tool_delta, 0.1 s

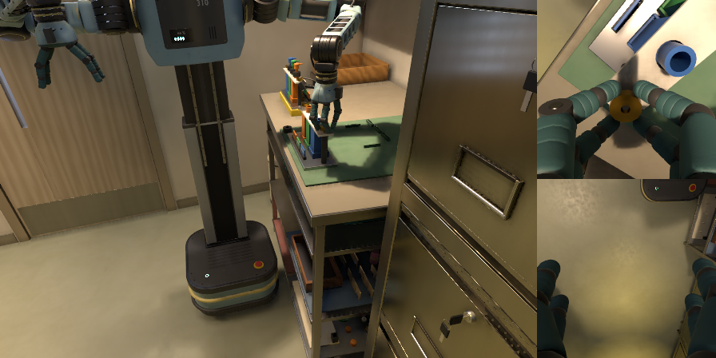R -515 193 857, 0 100 0, 97 0 22, 112, tips 19 -66 131, 19 66 131, -19 66 131, -19 -66 131. L 148 394 934, 1 100 0, 62 -1 78, 10, tips 19 13 131, 19 -12 131, -19 -14 131, -19 14 131. Base. Camera 1402, -3 52 85, 100 6 0

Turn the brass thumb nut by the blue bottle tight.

R500500500 L500500499500500500496t500497500i500501500m500502500r500500501 B500500500
